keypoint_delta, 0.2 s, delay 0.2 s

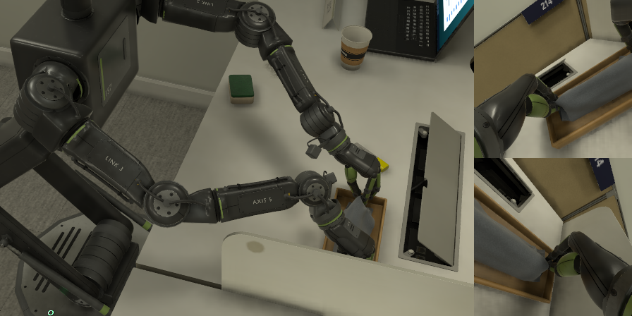R 313 1220 911, 1 96 -27, 94 -10 -33, 0, tips 15 38 125, 23 49 125, 4 47 125, -13 47 122, -28 49 109. L 365 1223 1132, 17 95 -25, -91 25 34, 0, tips 15 -39 126, 23 -50 126, 4 -48 126, -13 -47 121, -28 -49 109. Base. Camera 2020, 4 70 72, 100 -5 0

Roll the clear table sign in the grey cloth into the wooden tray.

R500501500480502508519498494t500486499i499520501m500524501r498524501l499522501 L500500500484505505516496493t500514499i499483501m499479500r499478502l498479501 B500500500
